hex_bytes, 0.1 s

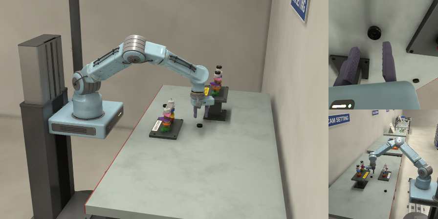R 167 721 1747, 0 100 0, -98 0 -20, 41. Base. Camera 783, 1 37 93, 100 -2 0

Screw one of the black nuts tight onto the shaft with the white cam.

8007FC8068008008006F1800800800
